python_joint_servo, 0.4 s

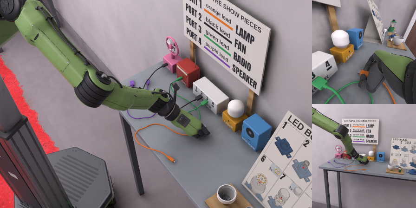R joints -36 60 76 -46 156, 243 -692 -2, 46 -23 -86, -36 -93 6, 5, tips 19 32 107, 18 60 108, 7 45 64, -10 43 57. Torso joints 823. Base. Camera -564 -1065 1127, 55 39 -74, 50 -86 -8
arm.servo_j([-0.632, 1.039, 1.327, -0.798, 2.722])
arm.gripper.move(0.005)
arm.move_thumb(0.019, 0.032, 0.107)
arm.move_index(0.018, 0.060, 0.108)
arm.move_middle(0.007, 0.045, 0.064)
arm.move_ring(-0.010, 0.043, 0.057)
torso.move(0.823)
base.move(0.000, 0.000, 0.000)

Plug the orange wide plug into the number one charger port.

arm.servo_j([-0.628, 1.037, 1.324, -0.799, 2.717])
arm.gripper.move(0.019)
arm.move_thumb(0.017, 0.023, 0.106)
arm.move_index(0.017, 0.070, 0.107)
arm.move_middle(0.007, 0.044, 0.074)
arm.move_ring(-0.010, 0.040, 0.066)
